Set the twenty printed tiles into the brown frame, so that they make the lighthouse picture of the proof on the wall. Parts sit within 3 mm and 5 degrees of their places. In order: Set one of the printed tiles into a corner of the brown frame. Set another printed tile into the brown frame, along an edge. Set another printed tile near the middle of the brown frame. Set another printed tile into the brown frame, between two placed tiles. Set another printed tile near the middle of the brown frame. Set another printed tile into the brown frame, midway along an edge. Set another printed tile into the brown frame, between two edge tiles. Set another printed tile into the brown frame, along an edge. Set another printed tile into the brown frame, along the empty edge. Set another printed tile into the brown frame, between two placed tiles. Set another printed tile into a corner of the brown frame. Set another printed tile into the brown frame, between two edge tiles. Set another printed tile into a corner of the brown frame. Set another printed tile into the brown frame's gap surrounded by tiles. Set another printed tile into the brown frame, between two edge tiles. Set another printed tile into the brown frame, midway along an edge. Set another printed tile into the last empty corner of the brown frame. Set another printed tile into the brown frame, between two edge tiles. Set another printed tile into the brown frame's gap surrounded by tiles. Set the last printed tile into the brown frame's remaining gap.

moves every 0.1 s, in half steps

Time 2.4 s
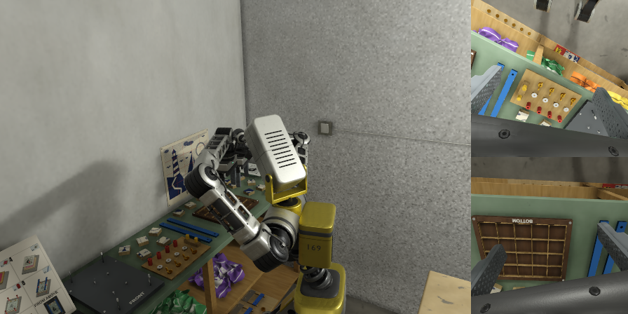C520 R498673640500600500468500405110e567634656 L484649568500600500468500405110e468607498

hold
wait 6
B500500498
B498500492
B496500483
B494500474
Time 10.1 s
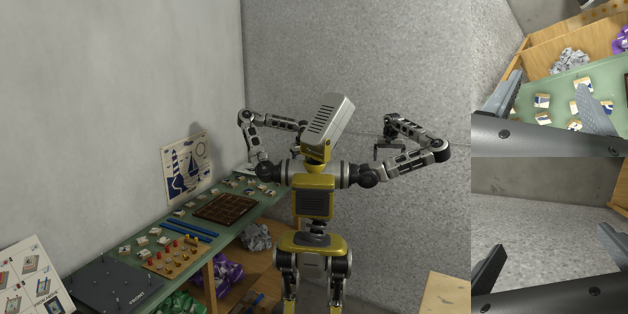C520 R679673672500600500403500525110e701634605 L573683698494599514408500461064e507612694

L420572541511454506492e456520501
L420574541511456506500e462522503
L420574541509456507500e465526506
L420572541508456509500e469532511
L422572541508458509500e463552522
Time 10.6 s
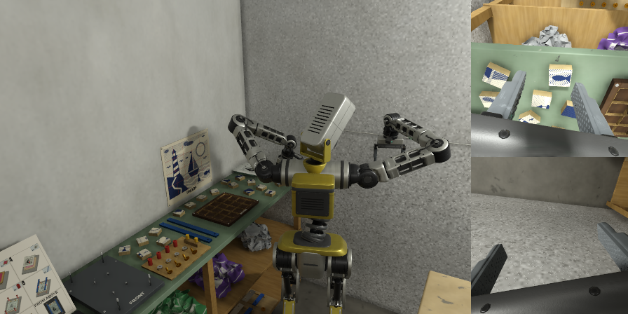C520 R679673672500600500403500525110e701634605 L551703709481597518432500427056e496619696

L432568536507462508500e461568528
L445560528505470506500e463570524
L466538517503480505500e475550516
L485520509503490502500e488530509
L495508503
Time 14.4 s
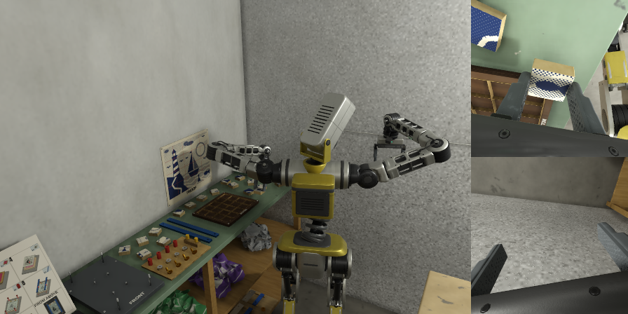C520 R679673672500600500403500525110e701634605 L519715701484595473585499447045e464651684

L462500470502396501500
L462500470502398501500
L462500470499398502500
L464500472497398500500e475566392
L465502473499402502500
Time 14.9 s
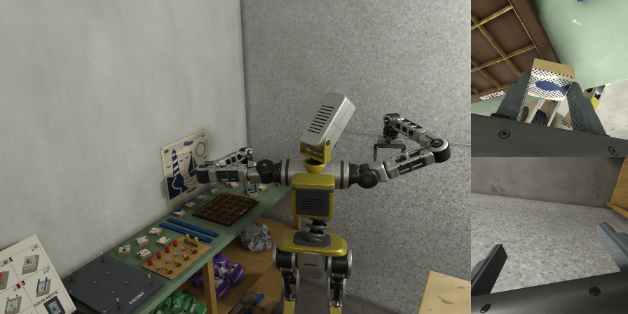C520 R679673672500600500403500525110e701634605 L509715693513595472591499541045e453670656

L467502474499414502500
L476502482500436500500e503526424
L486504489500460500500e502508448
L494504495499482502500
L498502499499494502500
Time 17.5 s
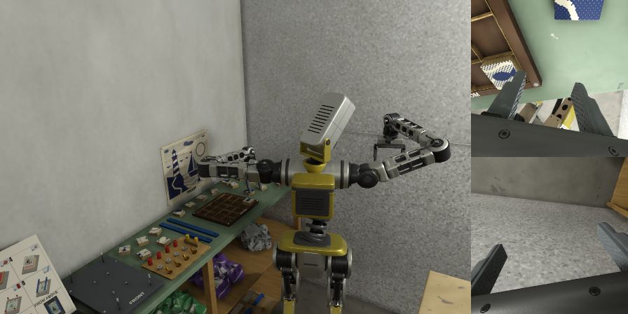C520 R679673672500600500403500525110e701634605 L517716703509597476593500537056e456661670

L575500586510600500500
L576500587511600499500e590450616
L576500587512600497500
L575500589512600494500
L574500588511600493500
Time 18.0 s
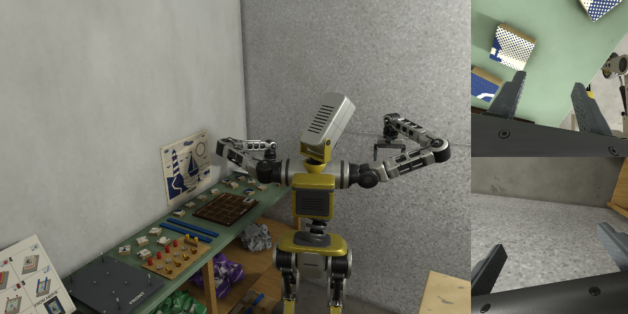C520 R679673672500600500403500525110e701634605 L535716724492598484589500455056e480650701

L574500588509600492500
L575500589507602491500e581496546
L574500591505602491500
L572498589503600490500
L572500589501600488500
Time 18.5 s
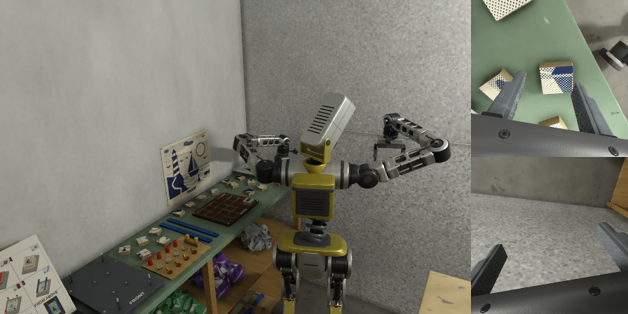C520 R679673672500600500403500525110e701634605 L558716750492600498506499400056e502650713

L569504587501598488500
L561508575500586490500
L549510561499568494500
L529508541500544497500
L514504521500522497500
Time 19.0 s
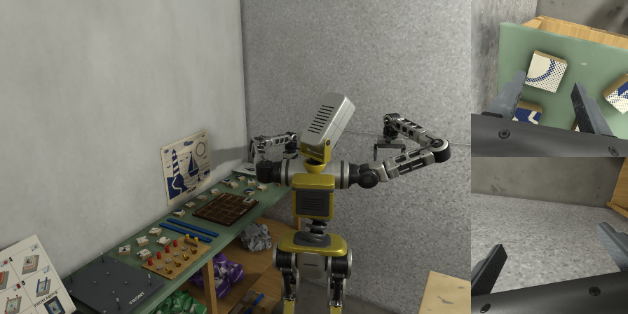C520 R679673672500600500403500525110e701634605 L573718768499600500440499420056e522657718

hold
hold
hold
L499500502500500500500
L499502502
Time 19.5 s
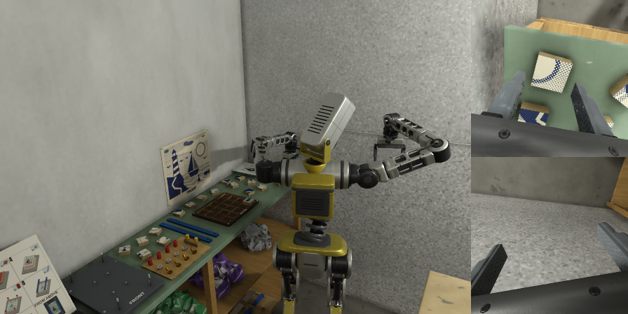C520 R679673672500600500403500525110e701634605 L573718769500600500437500422056e523657718

L498512499500504500500
L500524497500508500500
L498532499
L500532500500502500500
L500524500
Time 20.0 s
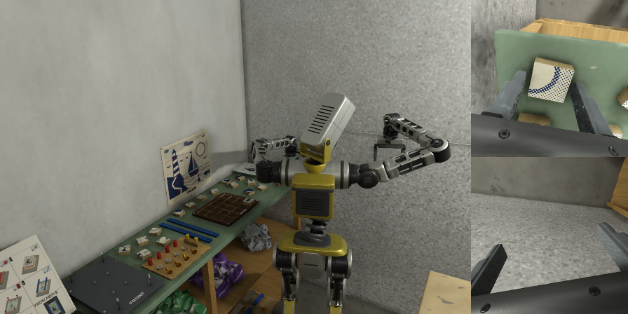C520 R679673672500600500403500525110e701634605 L573725769500600499434500425056e523660718

L500514500500502500479
L500506500
L500504500
hold
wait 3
L500494500
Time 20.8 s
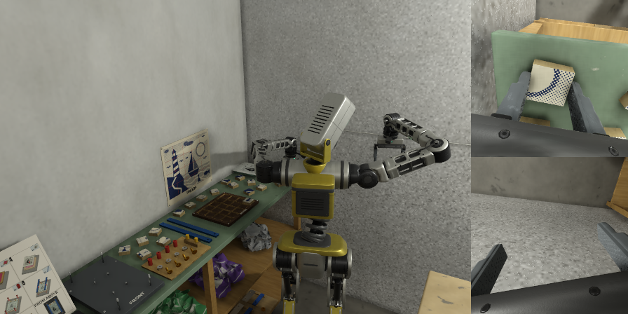C520 R679673672500600500403500525110e701634605 L573726769500600500434500425045e523661718

L498482499500498500500
L495462496501494498500
L487450490500488500500
L467462477500468500500
L448480462500444500500e429470487
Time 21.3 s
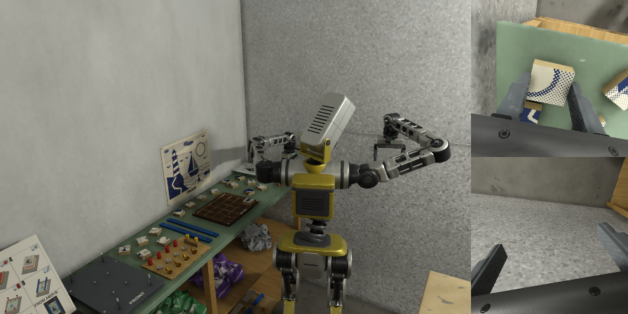C520 R679673672500600500403500525110e701634605 L570717766500600500444500417045e517656717

L427492448500424500500e408474479
L415498436498412499500
L409500431498404499500
L406500432497402500500
L406500432497402500500
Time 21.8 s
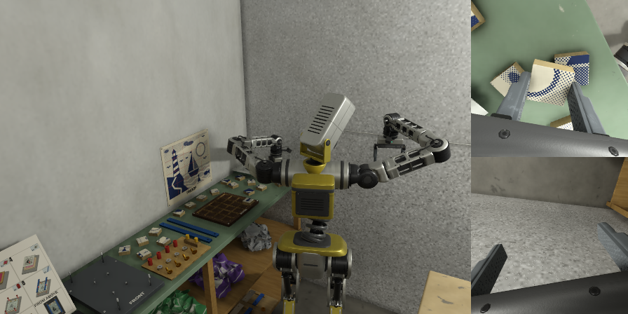C520 R679673672500600500403500525110e701634605 L547716750501600501522501402045e489652707

L406502432497402500500
L408500433499402502500
L408500433499402502500e418512420
L406500432499402502500e422520411
L406500432498402499500e428530401
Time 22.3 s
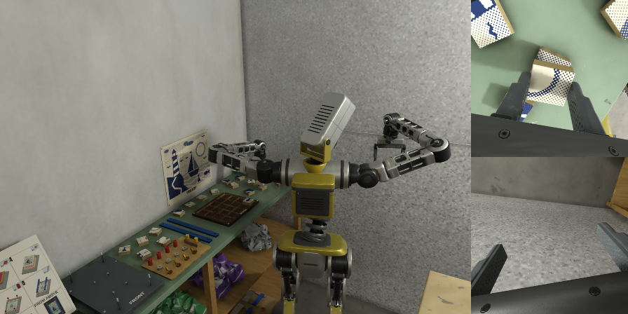C520 R679673672500600500403500525110e701634605 L522716731500600501591500458045e465655686

L406502432497402500500
L408500433499402502500
L408500433499402502500
L408500433499404502500
L410502437499410502500e486552391
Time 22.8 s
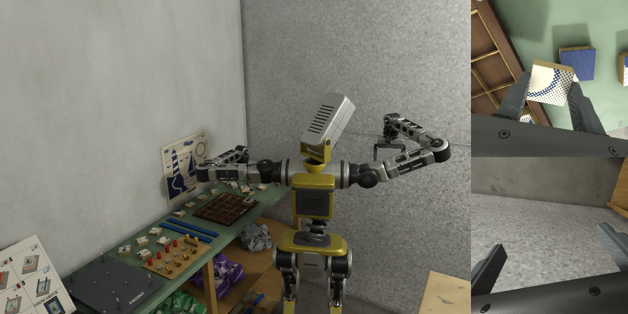C520 R679673672500600500403500525110e701634605 L500716714501600501592499538045e452668655

L419502444499418502500e497546404
L441506459497438500500e503532431
L461506475499462502500
L481506488499482502500
L494504495
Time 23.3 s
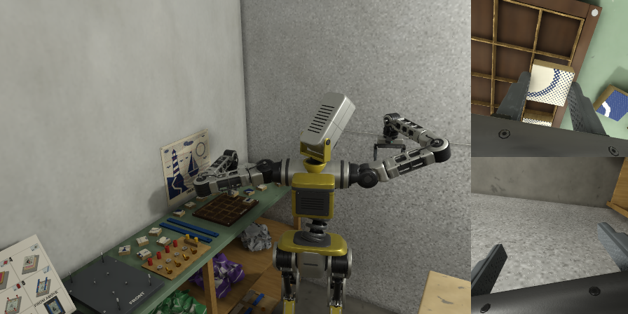C520 R679673672500600500403500525110e701634605 L484718702500600500557500582045e452676638

L497502500500498500500
hold
hold
hold
L502508501
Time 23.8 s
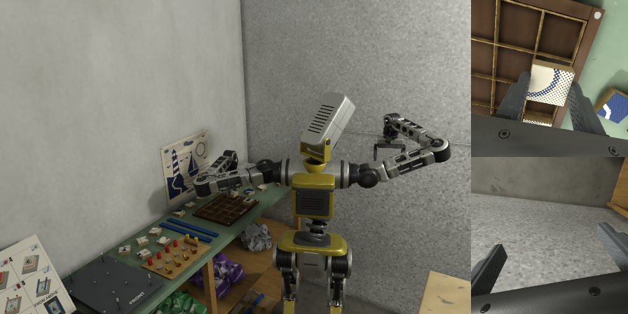C520 R679673672500600500403500525110e701634605 L483718702500600500556500583045e452676638

L503516500
L503522500
L500522500
L500518500
L500512500500502500511
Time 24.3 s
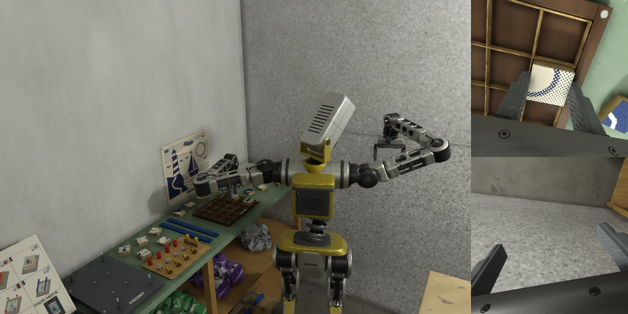C520 R679673672500600500403500525110e701634605 L484723702500600500556500583045e452675638

hold
hold
hold
hold
L500492500
L500484500500498500500
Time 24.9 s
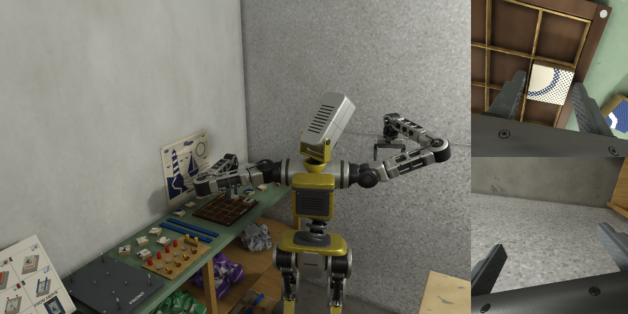C520 R679673672500600500403500525110e701634605 L484723702500600500556500583056e452675638

L501472506500494500500
L501464516500488500500e498500522
L499470540500470500500e497492543
L501484567500448500500e497476566
L501496592500428500500e502464588
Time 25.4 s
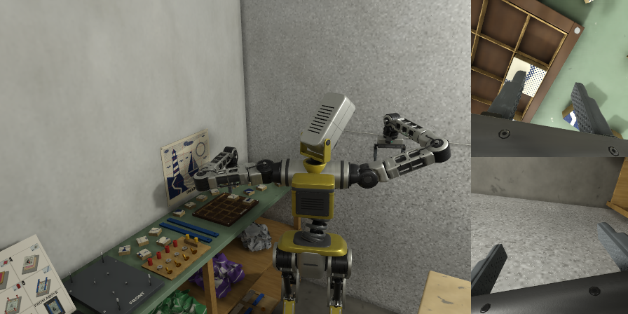C520 R679673672500600500403500525110e701634605 L484716711500600500536500593056e452672647

L499500608500414500500
L499502616500410500500
L501504612500410500500
L501506600500420500500
L500510581502436501500
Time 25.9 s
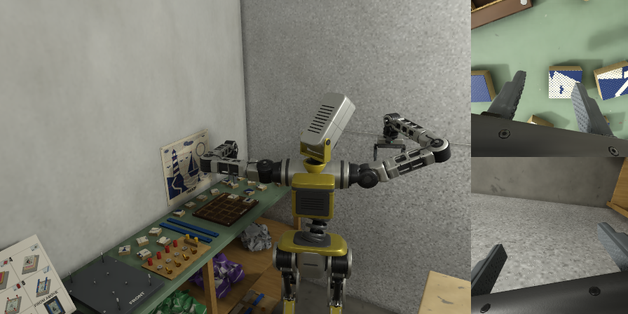C520 R679673672500600500403500525110e701634605 L484717742500600499453501588056e457661673

L501510551502460501500
L499506524502480501500
L498502509
hold
hold
hold
